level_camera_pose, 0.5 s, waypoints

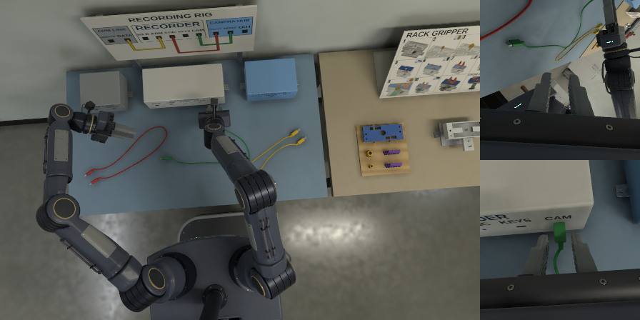R -98 1312 345, -6 78 63, 100 1 8, 29. L -378 1209 227, 85 51 -15, 51 -73 45, 22. Base. Camera 1378, 0 99 11, 100 0 0
R475828336494578563600501508029 L406802307585551485551427545022 B500500500

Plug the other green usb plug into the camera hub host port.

R473813324478575562597510522029 L414814296566567465559484579022
